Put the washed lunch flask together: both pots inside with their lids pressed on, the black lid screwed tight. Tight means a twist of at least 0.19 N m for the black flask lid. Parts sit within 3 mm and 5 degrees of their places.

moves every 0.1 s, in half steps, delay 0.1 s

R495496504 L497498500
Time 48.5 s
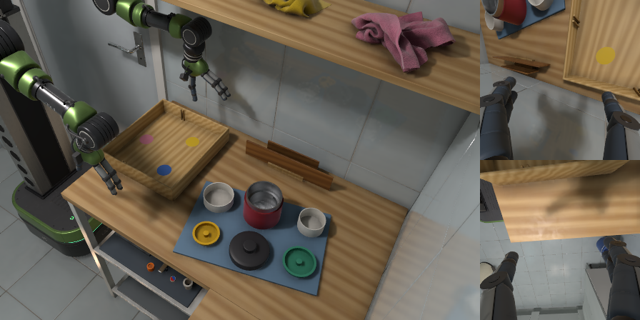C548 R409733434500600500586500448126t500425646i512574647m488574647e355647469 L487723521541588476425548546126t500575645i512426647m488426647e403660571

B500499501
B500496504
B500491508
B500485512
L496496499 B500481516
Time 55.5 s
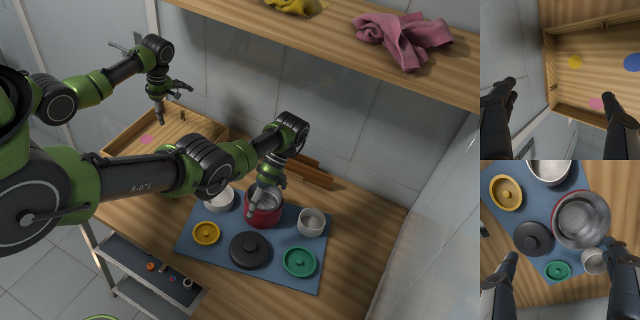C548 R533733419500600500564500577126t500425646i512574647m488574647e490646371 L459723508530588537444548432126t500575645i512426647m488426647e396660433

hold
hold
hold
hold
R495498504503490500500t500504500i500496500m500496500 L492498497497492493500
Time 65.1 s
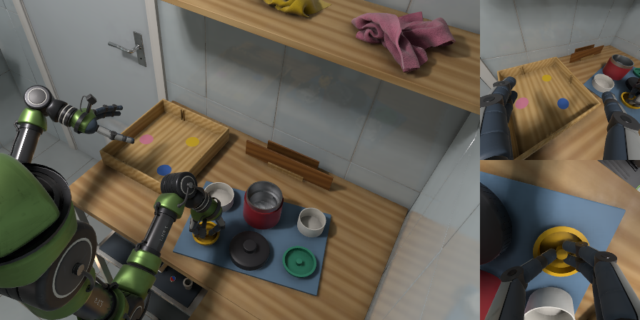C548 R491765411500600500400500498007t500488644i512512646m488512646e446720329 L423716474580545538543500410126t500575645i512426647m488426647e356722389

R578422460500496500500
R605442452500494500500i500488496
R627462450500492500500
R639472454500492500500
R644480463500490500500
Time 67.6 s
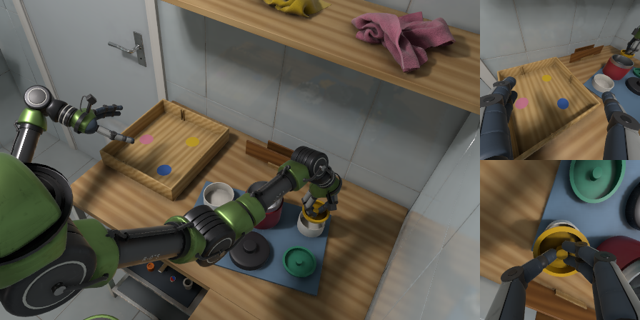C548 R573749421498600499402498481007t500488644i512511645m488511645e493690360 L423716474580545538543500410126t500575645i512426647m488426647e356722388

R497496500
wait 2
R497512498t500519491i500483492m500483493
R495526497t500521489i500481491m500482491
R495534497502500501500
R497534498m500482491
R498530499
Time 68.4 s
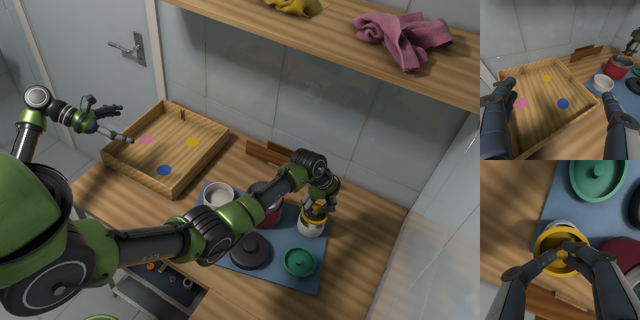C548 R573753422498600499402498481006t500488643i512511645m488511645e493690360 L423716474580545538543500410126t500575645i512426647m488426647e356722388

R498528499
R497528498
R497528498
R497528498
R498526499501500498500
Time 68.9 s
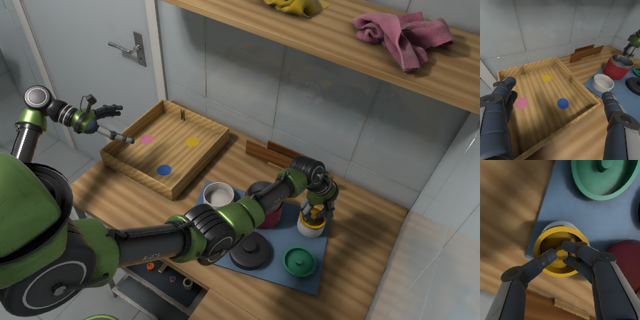C548 R573758422497600500402497481006t500488643i512511645m488511645e493690361 L423716474580545538543500410126t500575645i512426647m488426647e356722388

R498526499
R497532498
R497534498
Rt500522488i500482492m500482492
hold
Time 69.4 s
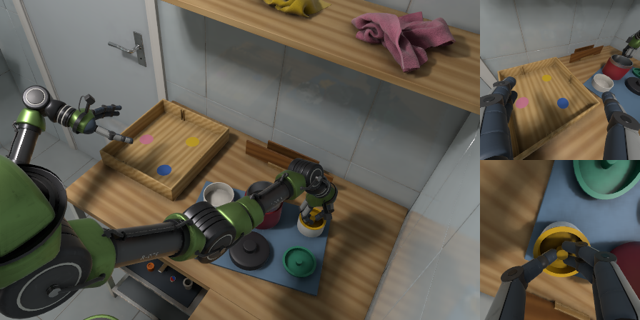C548 R573760422499600500402499481006t500489643i512511645m488511645e494688362 L422716473581545538543500410126t500575645i512426647m488426647e356722389

hold
hold
R495510497
R495488497
R491454499
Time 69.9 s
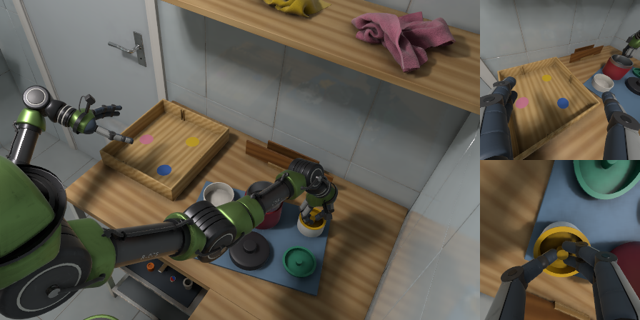C548 R573760422498600500402498481006t500489643i512512645m488511645e494688362 L422716473581545538543500410126t500575645i512426647m488426647e356722389

R482416502 L501498498
R467378506
R448364507
R430370516
R414384524498500499500
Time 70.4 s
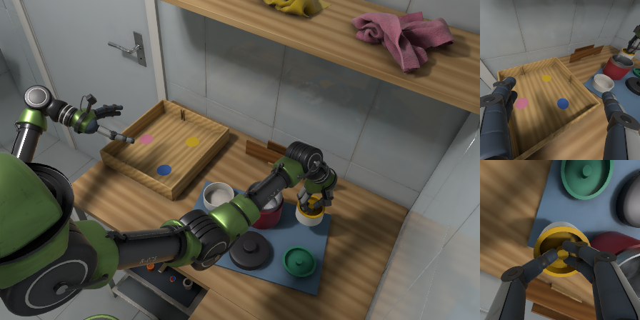C548 R568743423498600500402499481006t500489643i512512645m488511645e490693360 L423716474580545538543500410126t500575645i512426647m488426647e356722388

R395418530498500499500
R376448536
R368476536
R372488534500500500500
R394494528
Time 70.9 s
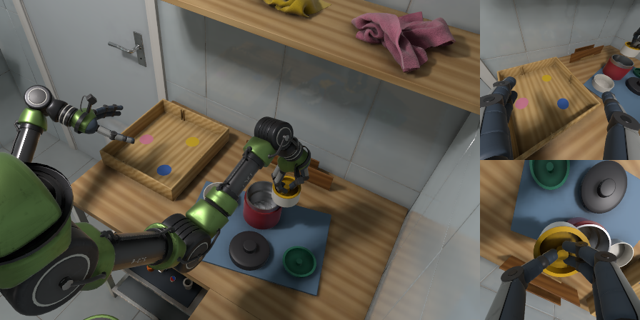C548 R544729430500600500402500481006t500489643i512512645m488511645e477700361 L423716474580545538543500410126t500575645i512426647m488426647e356722388

R419498521500500500500
R450500511
hold
Rt500521489
hold
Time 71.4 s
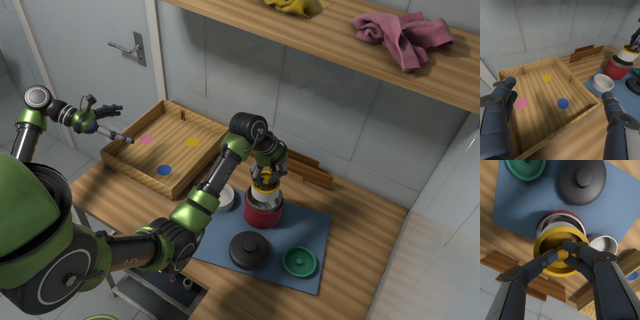C548 R534730432500600500402500481006t500489643i512512645m488511645e472703361 L423716474580545538543500410126t500575645i512426647m488426647e356722388

hold
R498514499
R498532499
R500550497
R500558497
R501560498501500498500
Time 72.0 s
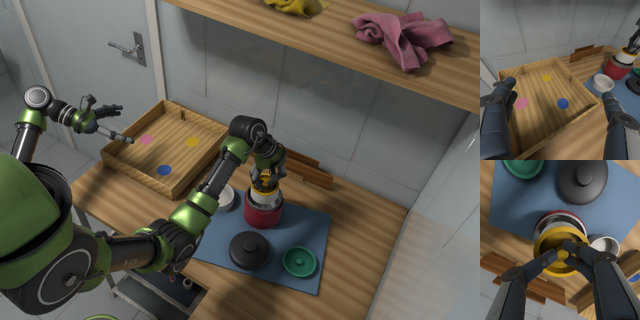C548 R534733432500600500402500481006t500489643i512512645m488511645e471703360 L423716474580545538543500410126t500575645i512426647m488426647e356722388

R501556498
R500548497
R500542497501500496500
R500538497
R498536499
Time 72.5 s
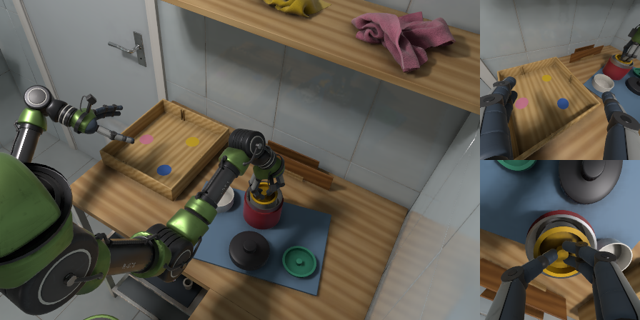C548 R534744432500600500402500481006t500489643i512512645m488511645e470705358 L423716474580545538543500410126t500575645i512426647m488426647e356722388

R498534499502500497500
R497534498
R498532499501500496500
R498530496
R500522497
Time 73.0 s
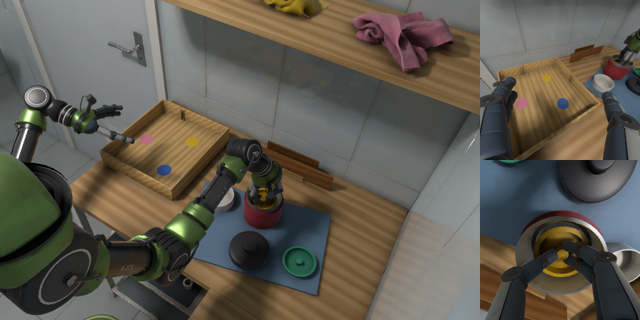C548 R534751432503600501402503481006t500489643i512512645m488511645e468707356 L423716474580545538543500410126t500575645i512426647m488426647e356722388

hold
R498504499
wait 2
Rt500511495i500490496m500490496
R498500499500502500500t500501500i500499500m500499500
Rt500499500i500501500m500501500
R498496499
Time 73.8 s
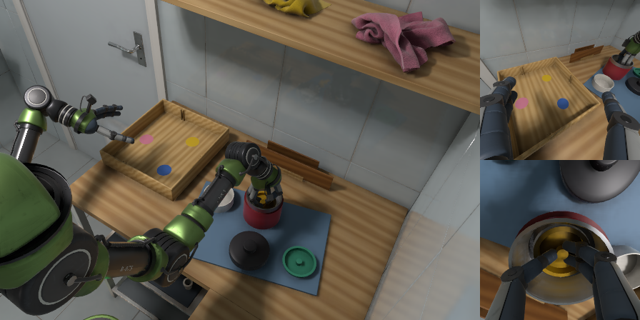C548 R534754432503600500402503481008t500488644i512513646m488512646e468707356 L423716474580545538543500410126t500575645i512426647m488426647e356722388

R500478497
R501456496
R506428485
R516412467
R534426436
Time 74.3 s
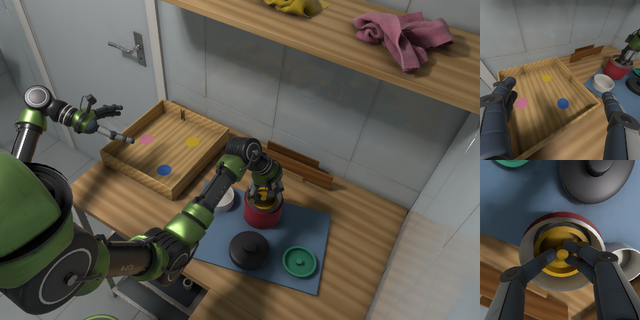C548 R535746431504600501402504482010t500487643i512514646m488513646e468707356 L423716474580545538543500410126t500575645i512426647m488426647e356722388

R554450404500500503500
R566480380
R574500369t500501500m500498499
R574524369499500502500
R571540374499500502500m500497499
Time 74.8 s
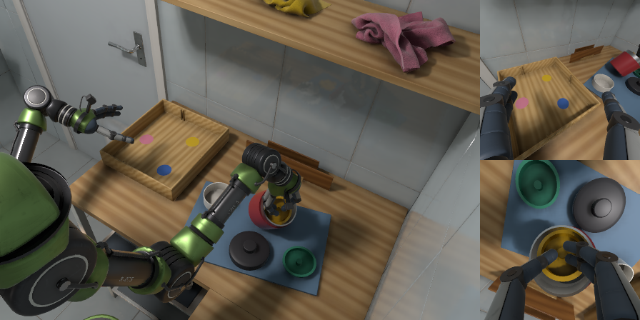C548 R545740413502600501402502482009t500488643i512513646m488514646e471709349 L423716474580545538543500410126t500575645i512426647m488426647e356722388

R565554382498500503500m500497499
R558562394
R547556413499500502500
R534542436m500498499
R519524460t500499500i500501500m500502500
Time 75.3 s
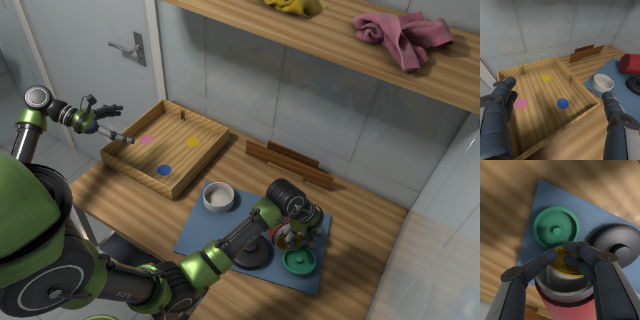C548 R558750392500600500402500481007t500488643i512513646m488511645e473712338 L423716474580546538543500410126t500575645i512426647m488426647e356722389

Rt500497501i500502500m500504501
Rt500495502i500503501m500505502
R500500497
hold
Rt500498501
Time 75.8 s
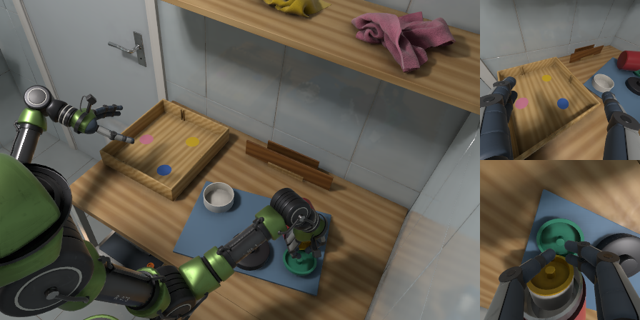C548 R560753389500600500402500481015t500484645i512516646m488515646e473713336 L423716474580545538543500410126t500575645i512426647m488426647e356722389

Rm500501500
hold
hold
hold
hold
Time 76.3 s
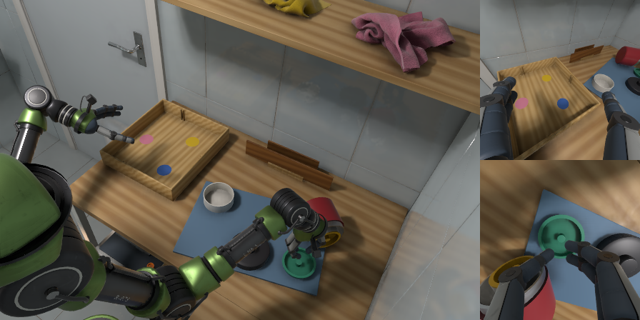C548 R560753389500600500402500481017t500483645i512516646m488516646e473713336 L423716474580545538543500410126t500575645i512426647m488426647e356722389

hold
hold
hold
hold
hold
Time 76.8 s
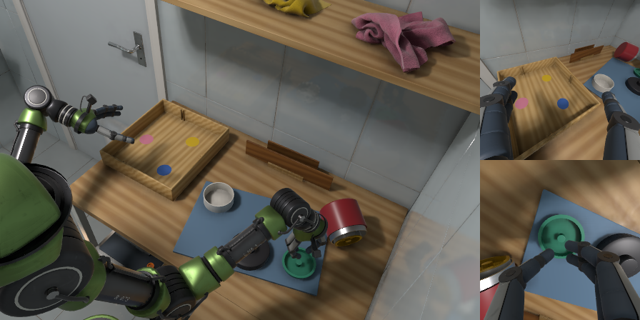C548 R560753389500600500402500481017t500483645i512516646m488516646e473713336 L423716474580545538543500410126t500575645i512426647m488426647e356722389

hold
hold
hold
hold
hold
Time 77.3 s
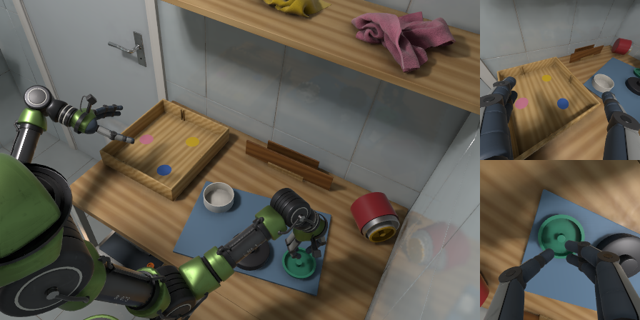C548 R560753389500600500402500481017t500483645i512516646m488516646e473713336 L423716474580545538543500410126t500575645i512426647m488426647e356722389

hold
hold
hold
hold
R501496498t500499500i500501500m500501500 L497496500
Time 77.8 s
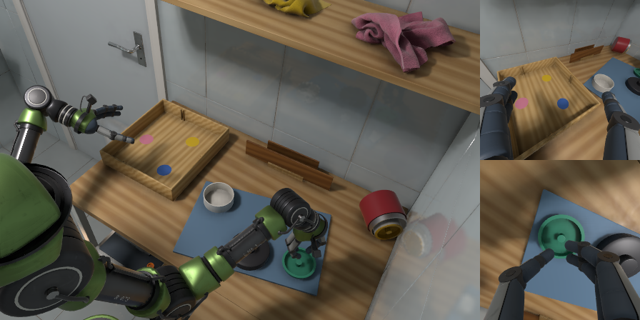C548 R560753389500600500402500481017t500483645i512516646m488516646e473713336 L423716474580545538543500410126t500575645i512426647m488426647e356722389

R513488507502500497500t500491500i500510500m500509500 L495484511504498501500
R530474517506500495500t500482500i500518500m500518500 L489468522510496500500
R553456528510500490500t500476500i500525500m500524500 L486450534514494498500
R572440540514500488500t500473500i500527500m500527500 L480438542518494496500
R587424547517500483500t500472500i500528500m500528500 L477428545520492497500
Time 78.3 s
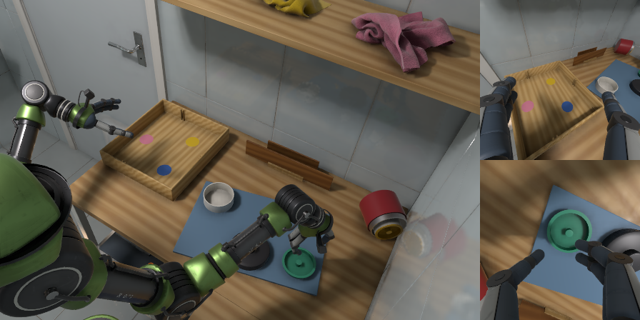C548 R565749392503600503402504481055t500463646i512535647m488535647e475712338 L422711477580543542545504411126t500575645i512426647m488426647e356722391

R594414550518500481500t500473500i500528500m500529500 L475424546522492496500
R596406549520500480500t500475499i500522500m500522500 L473424545522490496500
R595400546520500480500t500483499i500515500m500515500 L471422543522490496500
R593396545520500480500i500510499m500509499 L469422539522490496500
R590392542518500478500 L469422537521492498500
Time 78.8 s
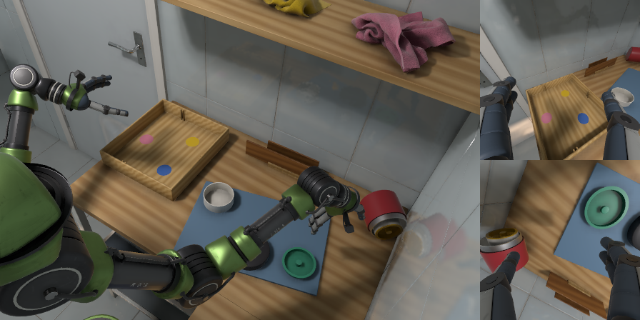C548 R583732402515598516403518483126t500426645i512571647m488571647e487704344 L417697487578535552550515415126t500575645i512426647m488426647e357721399

R588390538517500480500 L468420534521492498500
R585388536517500480500 L468420534523492499500
R583384535518500481500 L465420532524490497500
R578380531520500480500 L466422527524490497500
R576378528520500480500 L469428522521492498500
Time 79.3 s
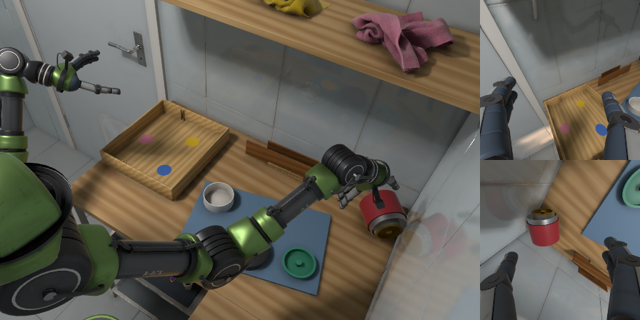C548 R601711411527592527406532486126t500425645i512574646m488573647e498693349 L411681494575526561555527421126t500575645i512426647m488426647e356719408

R574376524518500478500 L473440517517494500500
R568378522517500480500 L482460512510496500500
R560386519516500482500 L489478505
R547406514512500487500
R534426507510500490500
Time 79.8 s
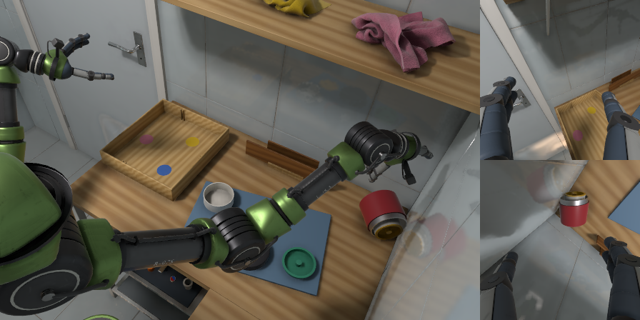C548 R615687416538584537411545490126t500425645i512574646m488573647e508681352 L407672497573520566558534426126t500575645i512426647m488426647e355717413

R519454504506500492500
R507476500503500495500
R501490498
hold
hold
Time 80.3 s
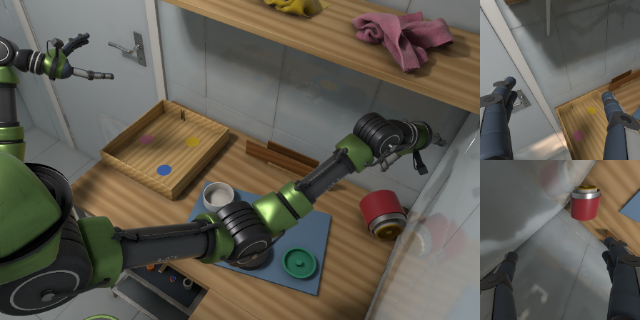C548 R619680417542582540413548492126t500425645i512574646m488573647e511676353 L406672497573520566558534426126t500575645i512426647m488426647e355717413

R498498499
hold
hold
L496498499
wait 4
R497500498 L498502499
R497506498e502506501 L498508499e501510498
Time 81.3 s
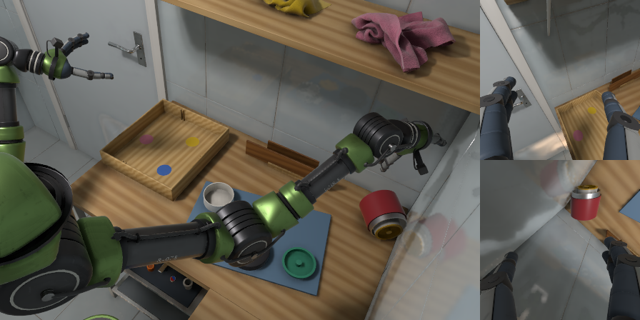C548 R619680417542582540413548492126t500425645i512574646m488573647e511676353 L406672497573520566558534426126t500575645i512426647m488426647e355717413

R497518498e502516501 L498520499e501520498
R498530499e502530501 L498532499e502534501
R498544499e502542501 L498544499e502546501
R498556499e502552501 L498556499e501554498
R498566499e500558500 L498566499e501560491
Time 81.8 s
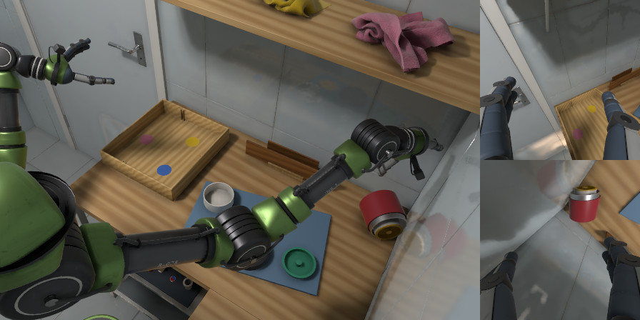C548 R619685417542582540413548492126t500425645i512574646m488573647e511680353 L406677497573520566558534426126t500575645i512426647m488426647e355721413

R498564499e500558500 L498564499e500560493
R497560498e500556500 L497560498e501558496
R497554498e502554501 L497556498e501556498
R497552498e502552501 L497552498e502556501
R498552499e502552501 L498554499e502556501
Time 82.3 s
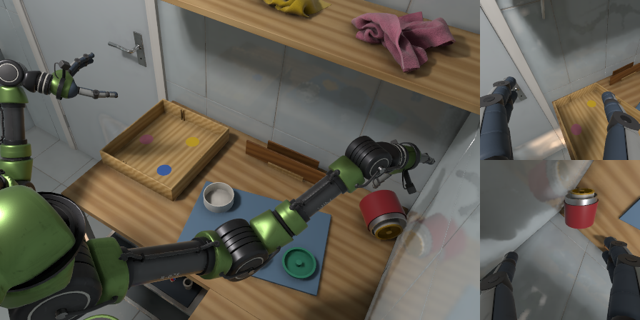C548 R619698417542582540413548492126t500425645i512574646m488573647e510692353 L406690497573520566558534426126t500575645i512426647m488426647e355732412

R498552499e502552501 L498552499e500556503
R498554499e502552501 L498556499e502556501
R498554499e502552501 L498554499e502556501
R498552499e502552501 L498554499e502556501
R498554499e502554501 L498554499e502556501
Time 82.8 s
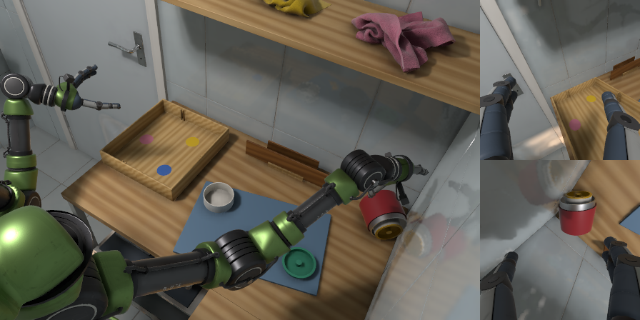C548 R619709417542582540413548492126t500425645i512574646m488573647e510703353 L406701497573520566558534426126t500575645i512426647m488426647e355743412

R498552499e502554501 L498554499e502556501
R497554498e502554501 L498554499e502556501
R498552496e502552501 L498552499e502556501
R498552496e502552501 L498552499e502556501
R500552497e502552501 L498552499e502556501
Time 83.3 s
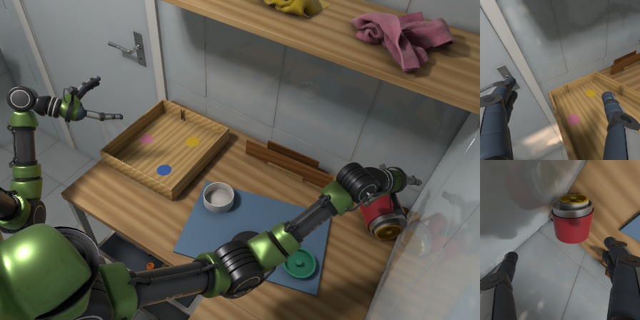C548 R619720417542582540413548492126t500425645i512574646m488573647e510713353 L406711497573520566558534426126t500575645i512426647m488426647e355754412

R498554499e502552501 L498554499e500556500
R498554499e502552501 L498556499e501556498
R498552499e502552501 L498554499e500556500
R498552499e502552501 L498554499e500556500
R498550499e502552501 L498552499e500556503
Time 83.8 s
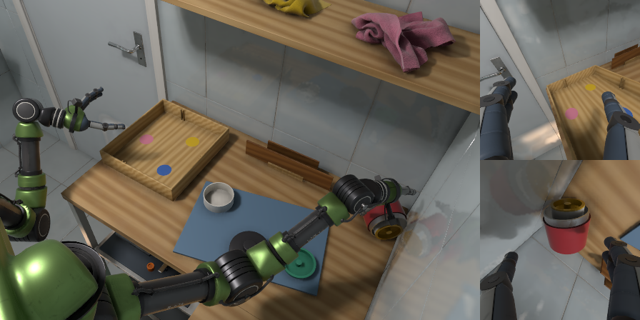C548 R619730417542582540413548492126t500425645i512574646m488573647e510724353 L406722497573520566558534426126t500575645i512426647m488426647e355765412

R498546499e503550502 L498546499e501554506
R498536499e503544502 L498538499e500550510
R498524499e503532502 L497524498e501536508
hold
hold
